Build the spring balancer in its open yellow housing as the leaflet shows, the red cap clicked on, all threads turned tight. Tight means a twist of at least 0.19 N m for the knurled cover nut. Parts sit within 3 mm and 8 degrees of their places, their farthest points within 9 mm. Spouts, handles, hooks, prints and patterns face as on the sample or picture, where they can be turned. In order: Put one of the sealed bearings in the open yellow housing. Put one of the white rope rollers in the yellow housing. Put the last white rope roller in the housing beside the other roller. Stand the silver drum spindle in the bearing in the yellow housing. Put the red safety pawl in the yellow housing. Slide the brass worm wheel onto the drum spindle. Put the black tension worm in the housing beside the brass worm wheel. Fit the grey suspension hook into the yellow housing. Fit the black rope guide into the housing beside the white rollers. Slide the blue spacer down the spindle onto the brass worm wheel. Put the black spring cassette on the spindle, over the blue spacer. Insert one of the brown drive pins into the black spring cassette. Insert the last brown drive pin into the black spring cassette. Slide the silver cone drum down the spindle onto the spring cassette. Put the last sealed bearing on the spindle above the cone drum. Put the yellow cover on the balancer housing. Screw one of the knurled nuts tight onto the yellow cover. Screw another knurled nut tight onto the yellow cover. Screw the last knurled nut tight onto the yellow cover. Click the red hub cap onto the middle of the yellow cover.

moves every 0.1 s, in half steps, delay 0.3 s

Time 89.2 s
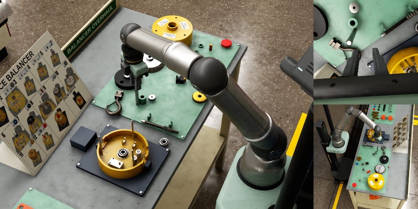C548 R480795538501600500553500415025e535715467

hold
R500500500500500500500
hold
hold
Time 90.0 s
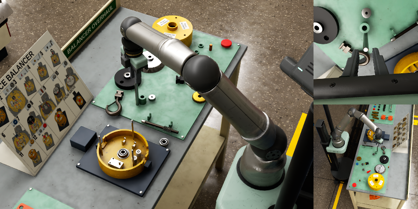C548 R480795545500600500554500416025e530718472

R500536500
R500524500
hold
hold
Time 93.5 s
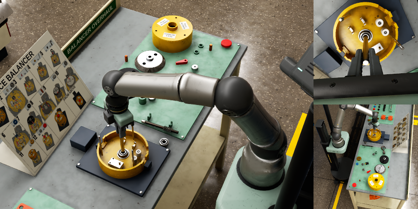C548 R470796482500600500554500416012e548712445

R500524500
R500532500
R500532500
R501528498
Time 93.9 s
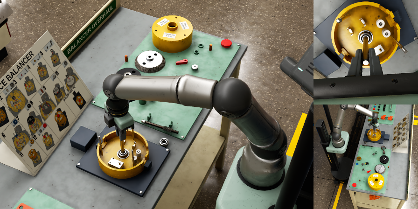C548 R470800482500600500554500416012e547712444

R501524498
R500524500e490510490
R500518500
hold
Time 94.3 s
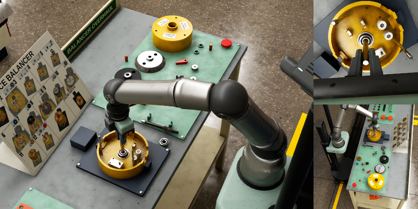C548 R470805482500600500554500416012e545714444

hold
R500508500
R500502500
R500500500
hold
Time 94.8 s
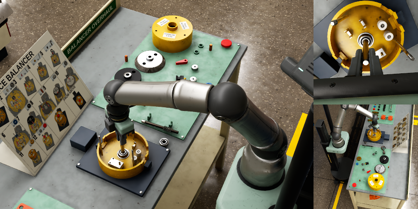C548 R470805482500600500554500416012e544714443

hold
R500500500500500500522
hold
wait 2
R500490500
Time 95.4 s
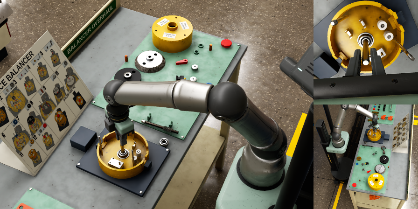C548 R470805482500600500554500416032e545714443

R500472500
R503448504500498500500
R506426510500494500500
R516428529501480498500
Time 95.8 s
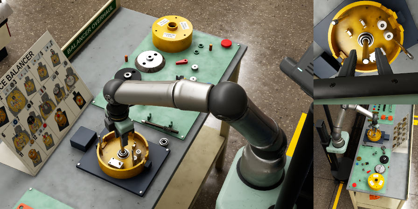C548 R470804482500600500554500416034e545714443

R527454556504462497500
R537486582504448497500
R548512601502436496500
R554526611504428497500
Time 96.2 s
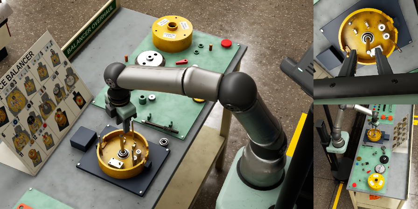C548 R472790487500600500563500422034e551710447

R553530613505426498500e506488547
R554528611505426498500e503492545
R553530613505424498500e499496547
R553528613504424500500e498498549
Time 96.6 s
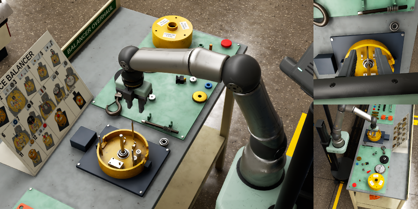C548 R483792509501600503593500462034e554706459

R554528611504426500500
R551528612504426500500
R551530612505424503500
R551528612505424503500
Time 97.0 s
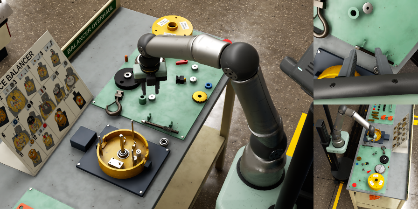C548 R495799534498600507598500518034e554705469

R554528611505426503500
R551528612504426502500
R553528613503424504500
R554528611502424505500e490530590
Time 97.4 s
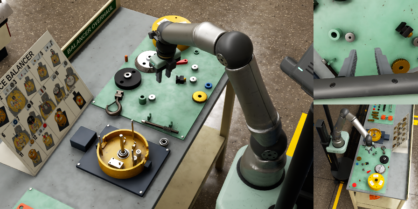C548 R507805559493599508573500568034e552706482

R554528609502426505500
R550528605503428504500
R549526599502432505500
R539522578502444505500
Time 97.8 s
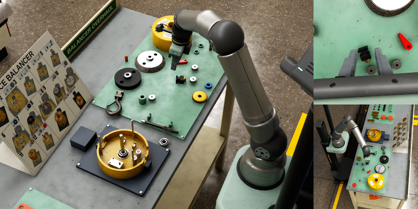C548 R518811583486599503525501597034e550711501

R528514554501462503500
R514506528502480501500
R505502512502492501500
hold
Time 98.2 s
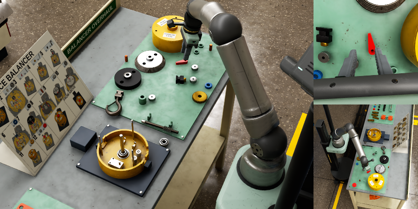C548 R528817602483599496479500598034e552721522

hold
R498516499
R496532500500500500500
R492542498
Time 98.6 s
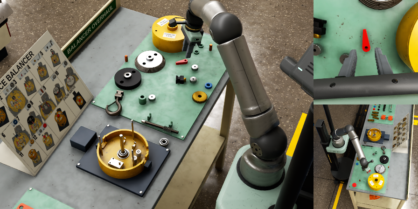C548 R529817605483598495473500596034e553723526

R493542496500498500500
R495534497
R496522500
R498510499
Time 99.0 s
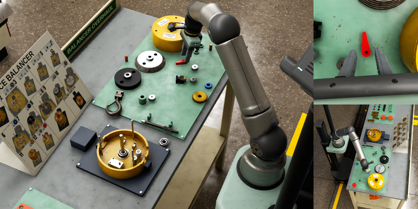C548 R528824604483598495473500596034e552725527

R500504500
hold
hold
R500500500500500500466
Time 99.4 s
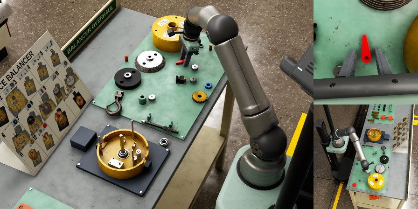C548 R527829604483598495472500596034e551727529

hold
hold
hold
R500496500
R497482496500502500500e495494488
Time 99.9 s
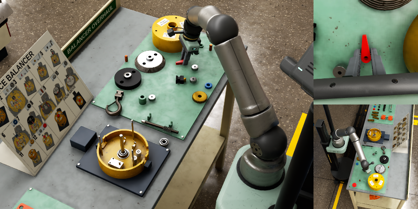C548 R527829604483598495472500596018e551727529

R495464488
R483450461500506500500
R471444432500512500500
R458452406500514500500
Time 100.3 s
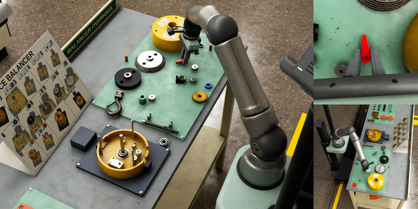C548 R527826604483598495473500596017e550726528

R453464395498516499500
R451470389498518499500
R451470389500518500500
R451470389500518500500
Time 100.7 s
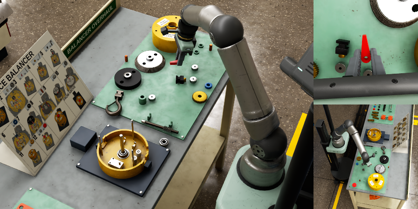C548 R519815587483598497482500598017e552716514

R451472389498518499500
R451472389498516499500
R451470389500516500500
R451470389499518502500
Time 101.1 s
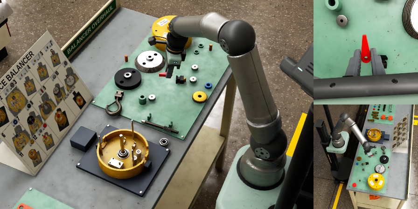C548 R508809563483598500496499600017e556707496

R451470389497518501500
R450472391498518499500
R451472389500518500500
R451470389500518500500
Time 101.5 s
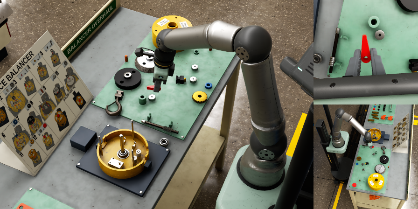C548 R497802538482598502509500600017e564702483

R450470391500518500500
R450472391500520500500
R451472389497520501500
R451470389497518501500
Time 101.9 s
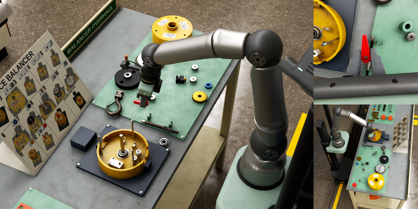C548 R486796514483598505522499597017e570700477

R452472392500518500500
R454480396500516500500e472508469
R458496406499514502500
R468530428499512502500
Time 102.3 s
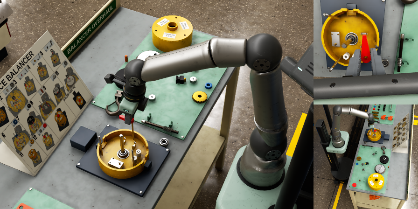C548 R475789490484599506536500593017e569700473

R480562457500508500500
R490588481
R498596495
R502576501
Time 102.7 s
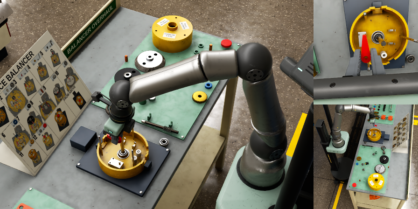C548 R467792471485598508545500589017e562702466

R502546501
R500522500
hold
hold
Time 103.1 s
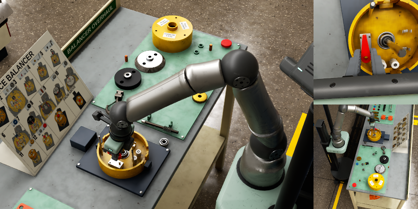C548 R466810470485598508546500589017e553706463

hold
hold
R502510501
R502520501500498500500
R501520498
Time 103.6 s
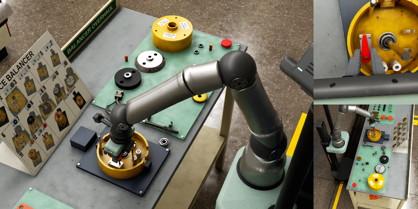C548 R466812470485598508546500589017e552706463

R501516498500498500500
R500516500
R499516502
R500516500
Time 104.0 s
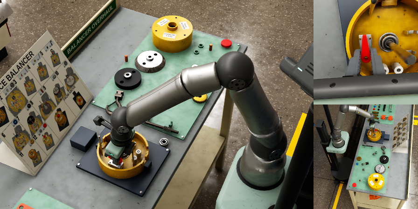C548 R466815470485598508545500589017e551707463

R500512500
R500506500
hold
hold
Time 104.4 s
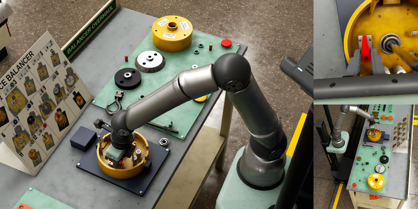C548 R466819470485598508544500590017e549708462

R500502500500500500510
hold
hold
hold
R500492500
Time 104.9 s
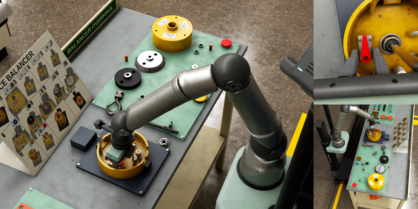C548 R466819470485598508544500590027e548708462

R500476500
R500446500
R500416500
R502398501
R504392505
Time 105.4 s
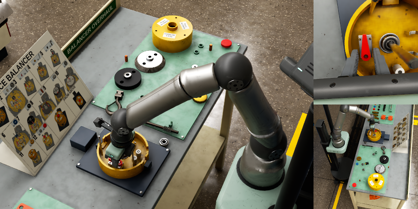C548 R466815470485599508544500590027e550707463

R516408516500498500500
R532440533501496503500
R548476554502496505500
R566508572503494506500
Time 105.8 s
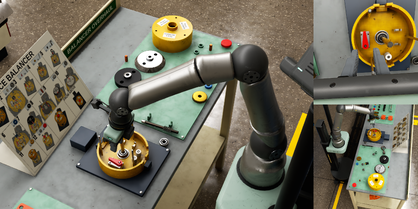C548 R467793471484598508544500590027e559703466

R576528582503494506500
R579534586503494506500
R579534586503492506500
R580534587503492506500
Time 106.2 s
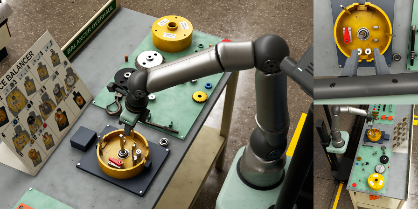C548 R479790484480598509541500591027e573700471

R581534585503494506500
R579534584503494506500
R579534586503494506500e547504519
R579534586503494506500
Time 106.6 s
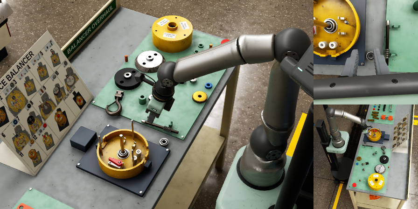C548 R497798503474596510535500594027e588698476

R579534584503492506500
R579534584503492506500
R579534586503492506500
R579534586503494506500e523508537
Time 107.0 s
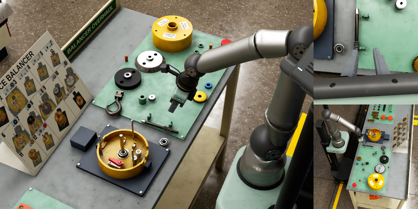C548 R515805521468594510531500595027e599699480

R575532584503494506500
R572530578502494505500
R559526564502494505500
R541518543
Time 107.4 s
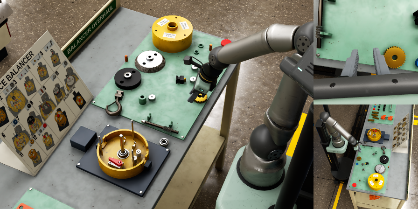C548 R533813540462592510525500597027e605701485

R522510523
R509502509
R503500504
hold
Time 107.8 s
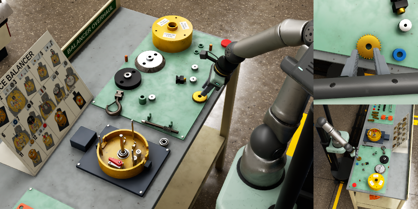C548 R544818552459591509522501598027e614705496

hold
R498500499500500500540
R498500499500500500540
R500500500500500500540
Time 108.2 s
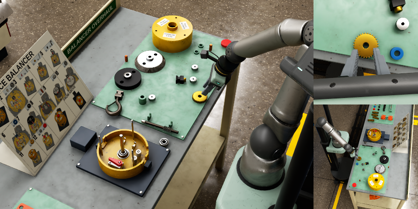C548 R544818552459591509522500598027e615705497

R500500500500500500513
R500500500
hold
R497506501
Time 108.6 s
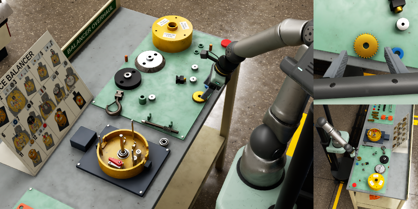C548 R544818552459591509522500598074e614705497

R490520501
R485532503
R482538504
R485534503
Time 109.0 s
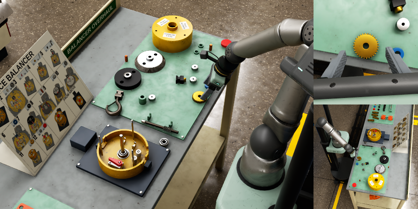C548 R544819552459591509522500598074e614705497

R487526502
R493516501
R497506501
hold
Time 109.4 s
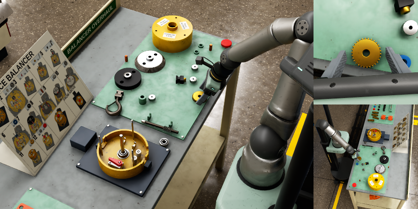C548 R540827553459591509522500598074e611707506

hold
R500500500500500500460
R500500500500500500460
R500500500500500500460
R500500500500500500490
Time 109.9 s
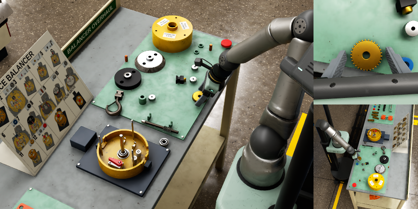C548 R540828553459591509522500598074e610708508

R496492495500498500490
R488480489500494500490
R473464474500488500500
R452450454500480500500
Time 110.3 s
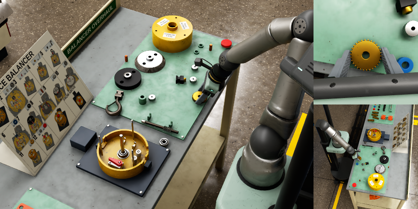C548 R540828553459591509522500598057e610708508

R436446433500474500500
R426446423500468500500
R422448421499466502500e483490477
R421448419499466502500e480494487
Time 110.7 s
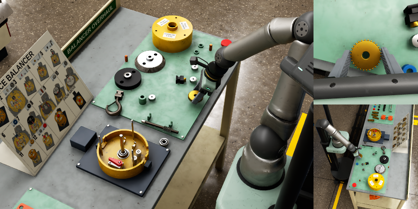C548 R533821547459591505513500599057e609706503

R420450418499466502500
R420450418499466502500
R418450417499464502500
R418450417500464500500
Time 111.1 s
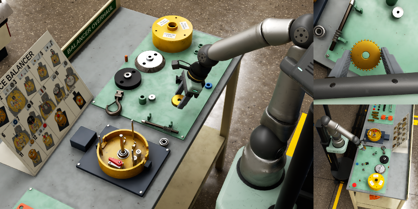C548 R517809530459591495488500599057e605703497

R420452418500466500500
R421452419499466502500
R426456423499468502500
R432464429499470502500
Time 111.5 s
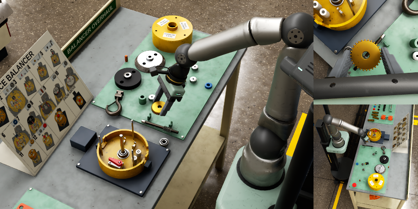C548 R499799512462591485462500593057e597702497

R438472434499472502500e452516542
R440486438500474500500e447524560
R441502441500474500500e435526553
R455516453499482502500
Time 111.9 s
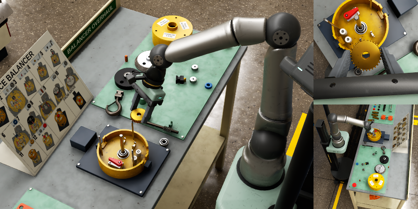C548 R482789495466591475441500581057e585701497

R478526474499490502500
R495518493
R499506497
hold
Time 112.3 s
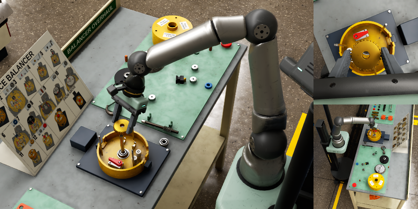C548 R470789483472591470427500569057e572707508

hold
R502510501
R504520500
R502522501
